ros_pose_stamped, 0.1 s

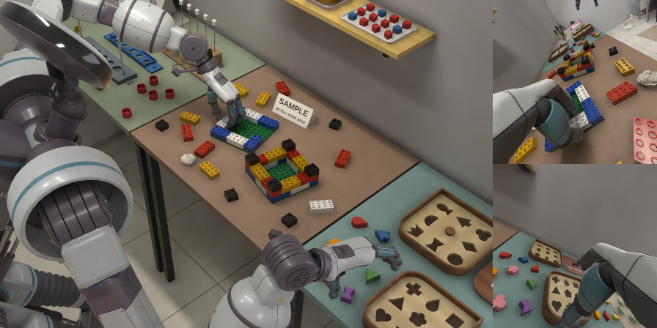R 598 -497 187, 37 -4 -93, 92 -11 37, 119, tips 21 -14 152, 30 130 154, 6 130 155. L 658 305 37, 3 -3 -100, -45 89 -4, 25, tips 22 -34 153, 30 -80 154, 6 -80 154. Base. Camera 4 -1107 1281, 34 65 -68, 89 -46 -1
right_pose: {position: {x: 0.5985, y: -0.4968, z: 0.1871}, orientation: {x: 0.734, y: 0.652, z: 0.127, w: 0.142}}
right_gripper: {position: 0.1190}
right_thumb: {thumb_x: 0.0213, thumb_y: -0.0136, thumb_z: 0.1519}
right_index: {index_x: 0.0299, index_y: 0.1296, index_z: 0.1536}
right_middle: {middle_x: 0.0058, middle_y: 0.1303, middle_z: 0.1545}
left_pose: {position: {x: 0.6581, y: 0.3050, z: 0.0366}, orientation: {x: -0.230, y: 0.973, z: -0.018, w: 0.012}}
left_gripper: {position: 0.0254}
left_thumb: {thumb_x: 0.0221, thumb_y: -0.0343, thumb_z: 0.1529}
left_index: {index_x: 0.0303, index_y: -0.0798, index_z: 0.1545}
left_middle: {middle_x: 0.0062, middle_y: -0.0804, middle_z: 0.1544}
base: {forward: 0.0000, left: 0.0000, turn_left: 0.000}

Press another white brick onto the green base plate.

right_pose: {position: {x: 0.5985, y: -0.4969, z: 0.1870}, orientation: {x: 0.734, y: 0.652, z: 0.127, w: 0.142}}
right_thumb: {thumb_x: 0.0212, thumb_y: -0.0135, thumb_z: 0.1519}
right_index: {index_x: 0.0300, index_y: 0.1295, index_z: 0.1536}
right_middle: {middle_x: 0.0057, middle_y: 0.1302, middle_z: 0.1545}
left_pose: {position: {x: 0.6585, y: 0.3040, z: 0.0336}, orientation: {x: -0.231, y: 0.973, z: -0.018, w: 0.011}}
left_gripper: {position: 0.0104}
left_thumb: {thumb_x: 0.0255, thumb_y: -0.0629, thumb_z: 0.1431}
left_index: {index_x: 0.0297, index_y: -0.0615, index_z: 0.1484}
left_middle: {middle_x: 0.0063, middle_y: -0.0712, middle_z: 0.1512}
base: {forward: 0.0000, left: -0.0001, turn_left: 0.000}
